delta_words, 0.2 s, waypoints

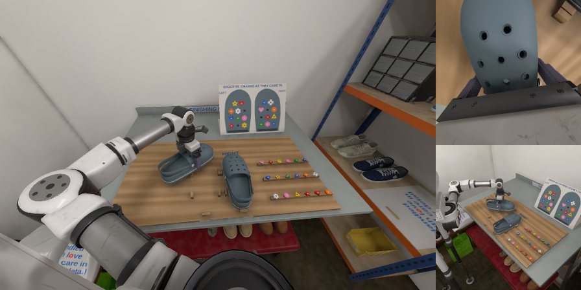R -126 494 463, 0 100 0, 71 0 -71, 106. Base. Camera 570, 0 66 75, 100 0 0

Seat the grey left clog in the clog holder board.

R right 15 up 1 near 15 ccw 10 close 10
